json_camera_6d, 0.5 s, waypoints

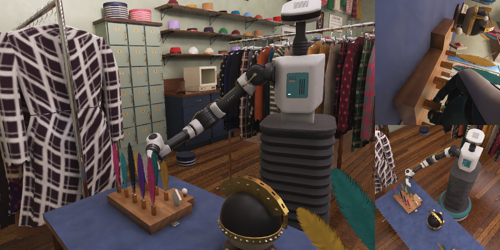R -198 231 1088, -62 64 -46, 68 13 -72, 3, tips 15 34 125, 15 61 126, 6 43 74, -10 40 66, -22 39 59. Base. Camera 506, -5 -98 -21
{"arm": {"position": [-0.198, 0.231, 1.088], "rotation": [0.404, 0.758, 0.512, 0.677, 0.128, -0.725], "gripper": 0.003, "thumb": [0.015, 0.034, 0.125], "index": [0.015, 0.061, 0.126], "middle": [0.006, 0.043, 0.074], "ring": [-0.010, 0.040, 0.066], "little": [-0.022, 0.039, 0.059]}, "base": [0.000, 0.000, 0.000]}

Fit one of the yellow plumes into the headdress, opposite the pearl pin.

{"arm": {"position": [-0.195, 0.194, 1.086], "rotation": [0.403, 0.740, 0.539, 0.684, 0.148, -0.714], "gripper": 0.000, "thumb": [0.016, 0.041, 0.122], "index": [0.017, 0.053, 0.123], "middle": [0.006, 0.044, 0.069], "ring": [-0.010, 0.040, 0.061], "little": [-0.021, 0.040, 0.056]}, "base": [0.000, 0.000, 0.000]}
